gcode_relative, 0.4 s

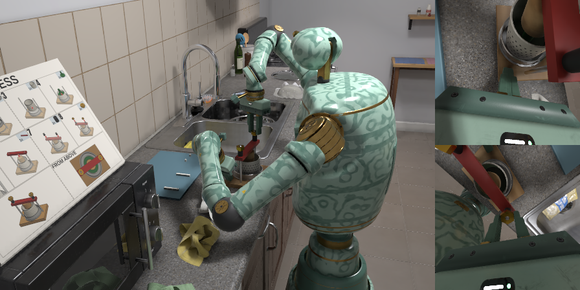R 307 -116 166, 0 2 -100, 84 -55 -1, 27. L 376 23 35, -21 -53 -82, -92 39 -2, 0. Base. Camera 59 1314 726, 24 -89 -39, -97 -25 -4

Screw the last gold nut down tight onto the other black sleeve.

T1 G91 G1 X-0.7 Y1.5 Z0.7 A-0.4 B0.3 C-34.3 S23.5
T2 G91 G1 X0.0 Y0.0 Z0.0 A0.0 B0.3 C0.0 S0.0
